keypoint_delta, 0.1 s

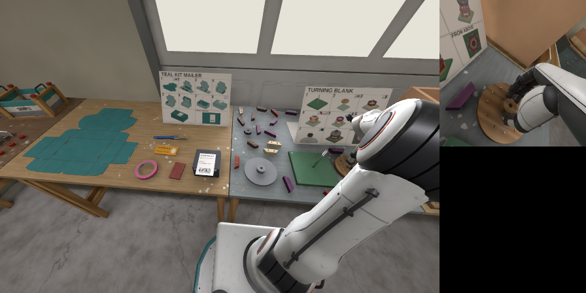R 645 591 394, 0 100 0, 100 0 -9, 33, tips 22 39 177, 34 94 178, 9 93 179, -14 57 94, -30 55 84. Base. Camera 634, 0 76 65, 100 0 0

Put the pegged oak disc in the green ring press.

R500500500517501499483501502t502518494i499490497m500491496r500500496l501501496 B500500500
